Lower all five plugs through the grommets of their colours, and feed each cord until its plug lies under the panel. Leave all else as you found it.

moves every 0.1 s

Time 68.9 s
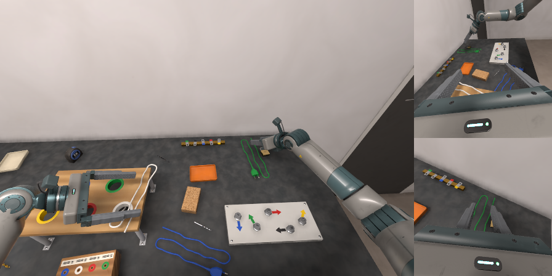C543 R565662419475566571594500534046e616622293 L446628327586541532534500406128e367632230 E497543

R505526539508518502500
R505521530507515502500
R503515521505511501500
R502508511
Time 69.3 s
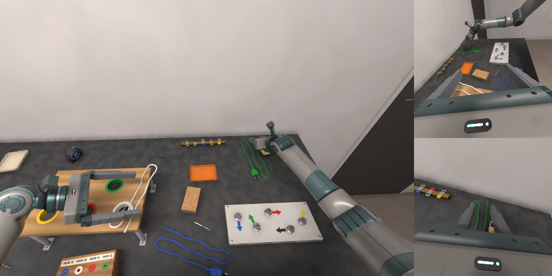C543 R567670431486560579599501517046e603628296 L447628327586541532534500406128e368632230 E497543

R501503505
hold
hold
hold
hold
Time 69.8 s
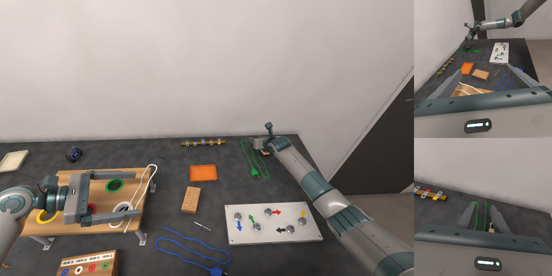C543 R567671432488559580599500514046e600629297 L446628327586541532534500406128e368632230 E497543

hold
R501499498
R502499498
hold
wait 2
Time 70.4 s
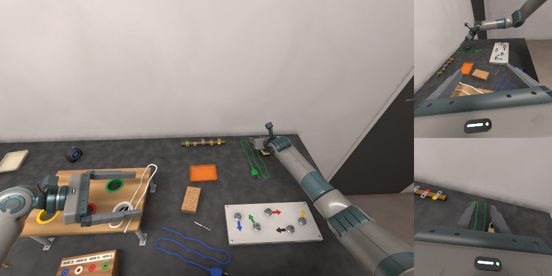C543 R568671432488559580599500514046e601629297 L446628327586541532534500406128e368632230 E497543

R497504502501500500493
R494510506501500500481
R488520511
R486525514500500500497
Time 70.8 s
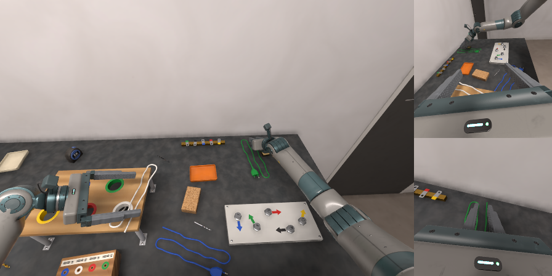C543 R566674434488558580599500514027e598629298 L446628327586541532534500406128e368632230 E497543

R487528512
R492525508
R497520503
R499515500
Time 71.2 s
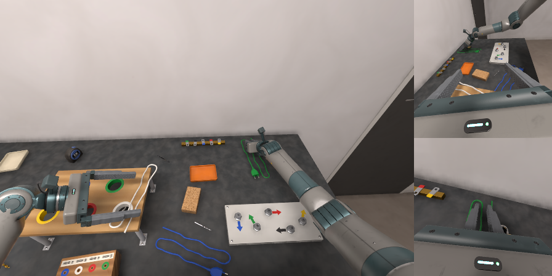C543 R563683437488559580599500514024e591630302 L447628327586541532534500406128e368632230 E497543

R501509499
hold
hold
R500499499500500500476
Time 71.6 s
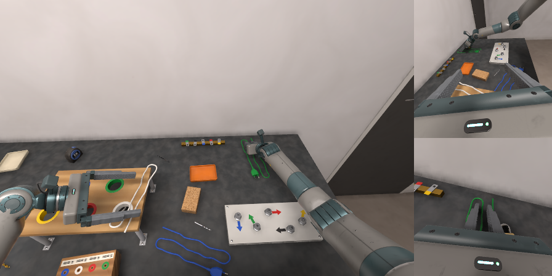C543 R562686438488559580599500514024e590630302 L446628327586541532534500406128e368632230 E497543

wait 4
R501500499
hold
hold
R501497498
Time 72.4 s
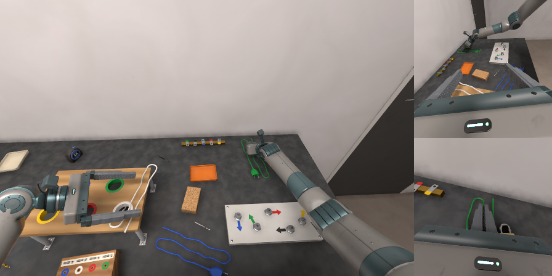C543 R562686438488559580599500515004e590630302 L447628327586541532534500406128e368632230 E497543

R501495498
R501489496
R500483495
R500477492
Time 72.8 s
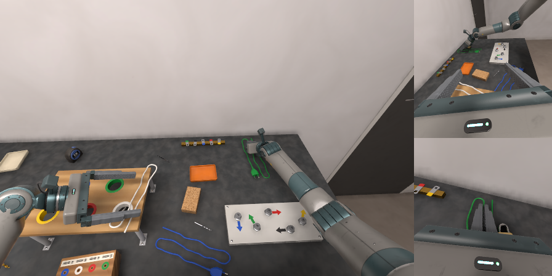C543 R562682436489559580599500514004e591630301 L447628327586541532534500406128e368632230 E497543

R500472490
R500466487
R501460484
R501455480
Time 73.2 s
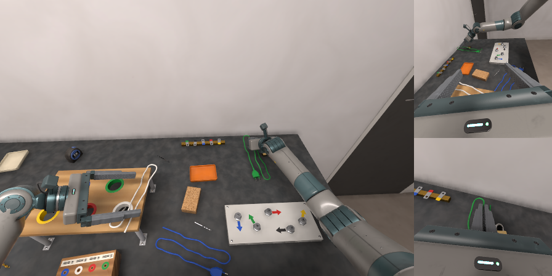C543 R562671432489559580599500514004e596631298 L447628327586541532534500406128e368632230 E497543

R500450477
R500446474e524495490
R500443471e524493492
R500442470e524492493
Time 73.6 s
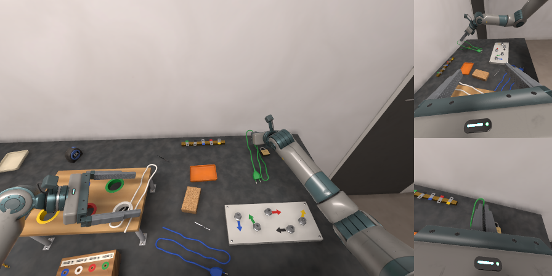C543 R562653424489559580599500514004e604630294 L446628327586541532534500406128e368632230 E497543

R500441470e521491496
R500441471501500501500e519489499
R500440473
R500439476
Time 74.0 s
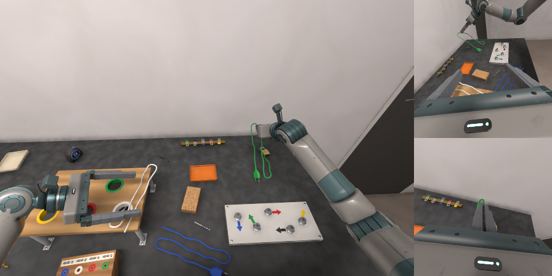C543 R562634414489558581599500514004e611627292 L446627327586541532534500406128e368632230 E497543

R500438478501500500500
R500438480501500500500
R501437482502500500500
R500436483502500501500
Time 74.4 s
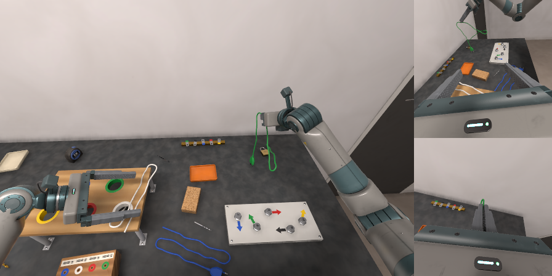C543 R562614408489557582599500514004e615621296 L446628327586541532534500406128e368632230 E497543

R500436483503500501500
R500436482503500501500
R501437481503500500500
R500439481503500500500
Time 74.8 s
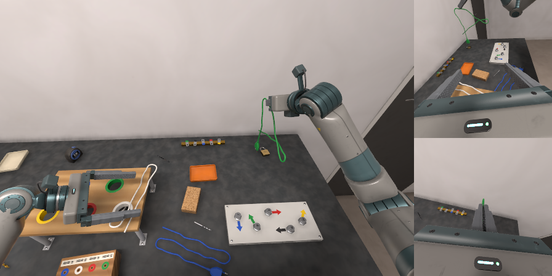C543 R562593402488554584599500514004e617613301 L446628327586541532534500406128e368632230 E497543

R501443480503500500500
R500449480
R500455480502499501500
R500462483502500501500
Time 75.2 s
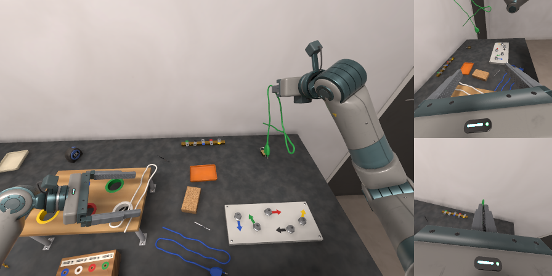C543 R562576396488551585599500514004e618605308 L446628327586541532534500406128e368632230 E497543

R501468485
R501474488502500500500e504485507
R500480490e507483505
R500487493e510484502
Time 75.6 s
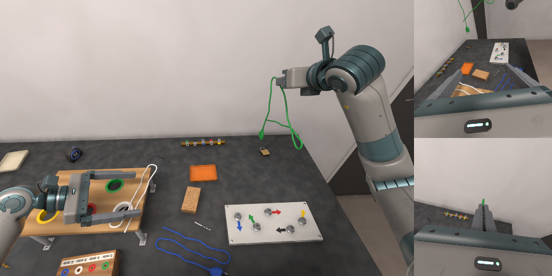C543 R562568392488550586599500514004e619599310 L446628327586541532534500406128e368632230 E497543

R500491495e511487500
hold
hold
hold
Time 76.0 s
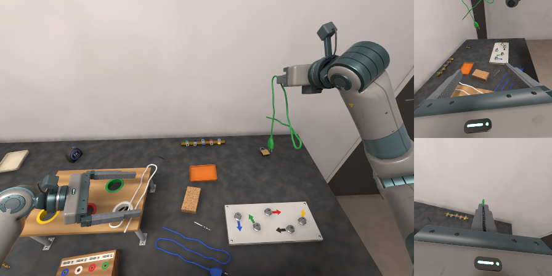C543 R562566391488550586599500514004e621596310 L446628327586541532534500406128e367632230 E497543

hold
hold
hold
hold
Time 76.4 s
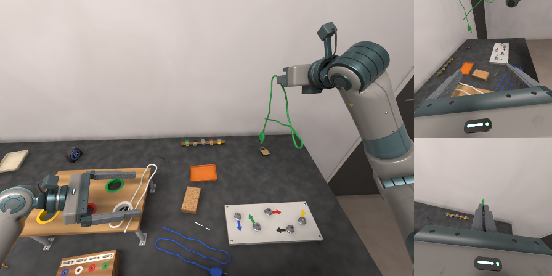C543 R562567391488550586599500514004e622596310 L446628327586541532534500406128e368632230 E497543

hold
hold
hold
hold
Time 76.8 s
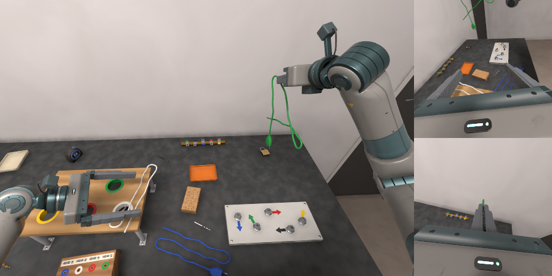C543 R562567391488550586599500514004e622596310 L446628327586541532534500406128e368632230 E497543

hold
hold
B498505499
B494513499
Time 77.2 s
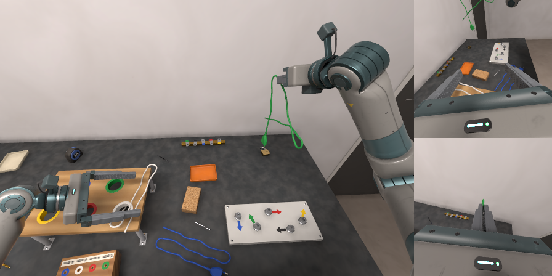C543 R561567391487550586599500514004e621596310 L446628327586541532534500406128e367632229 E497543

B490523499
B486532499
B482541498
B478548497
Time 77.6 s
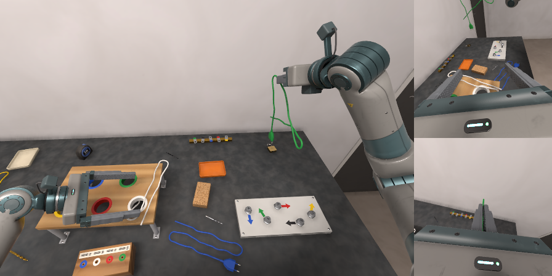C543 R561567391487550586599500514004e623596311 L446628327586541532534500406128e369632230 E497543

B476554497
B474559497
R500499499 B472563497
B471565497
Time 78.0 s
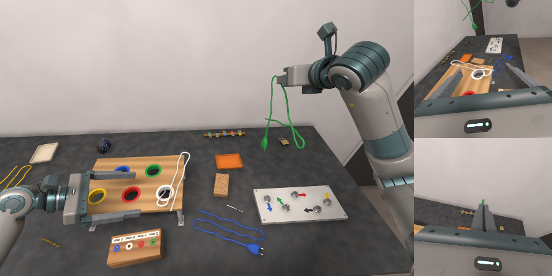C543 R562567391488550586599500514004e624596312 L446628327586541532534500406128e370632231 E497543

B471565497
B472565497
B472563497
B474559497
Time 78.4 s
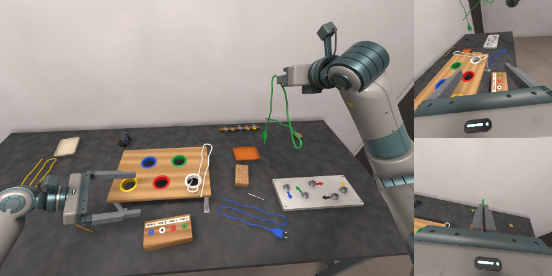C543 R562566391488550586599500514004e625596312 L447628327586541532534500406128e371632231 E497543

B476553497
B479547497
B482539498
B486531499
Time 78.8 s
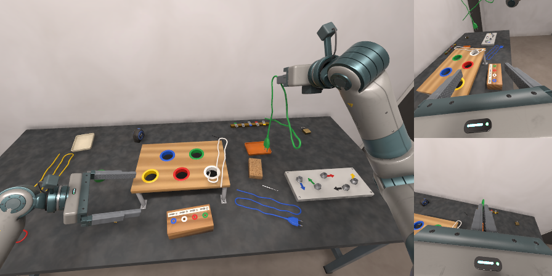C543 R562566392488550586599500514004e624596312 L447628328586540532534500406128e370632231 E497543

B491522499
B495513499
hold
hold
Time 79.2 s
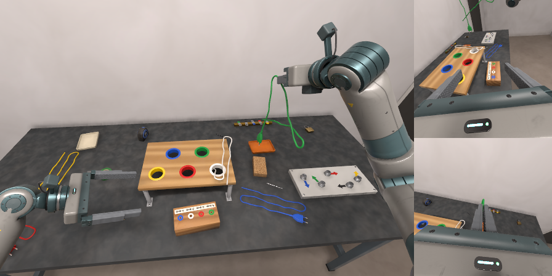C543 R562567392488550586599500514004e622596310 L447628328586541532534500406128e368632230 E497543

hold
hold
hold
hold
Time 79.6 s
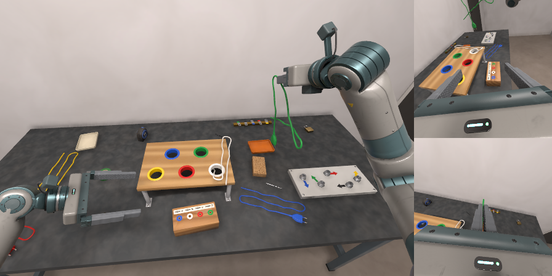C543 R562566391488550586599500514004e622596310 L446628327586541532534500406128e368632230 E497543

hold
hold
hold
hold
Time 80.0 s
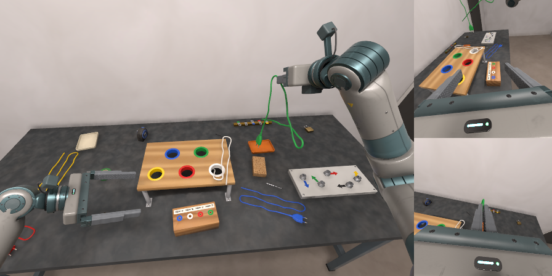C543 R562567391488550586599500514004e621596310 L446628327586541532534500406128e367632230 E497543

hold
hold
hold
hold
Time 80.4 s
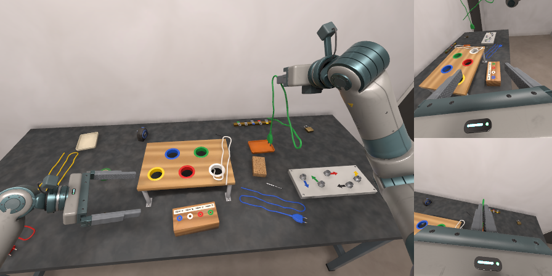C543 R562567391488550586599500514004e622596310 L446628327586541532534500406128e368632230 E497543

hold
hold
hold
hold
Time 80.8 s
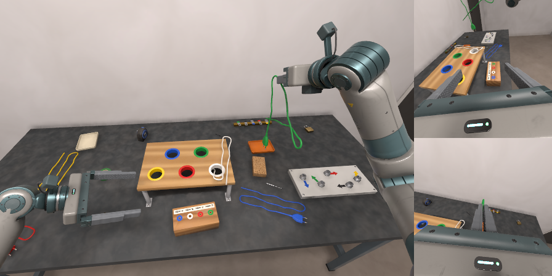C543 R562567391488550586599500514004e622596310 L446628327586541532534500406128e368632230 E497543

hold
hold
hold
hold
